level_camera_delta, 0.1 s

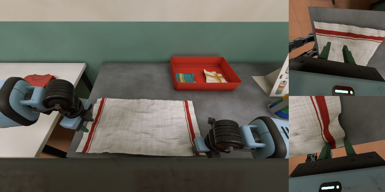R 253 548 116, 0 100 0, 100 0 0, 42. L -245 461 201, 0 100 0, 18 0 98, 39. Base. Head 0 52. Camera 562, 0 79 62, 100 0 0

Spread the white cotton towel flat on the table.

R500495500500500500501 L500500500 B500500500
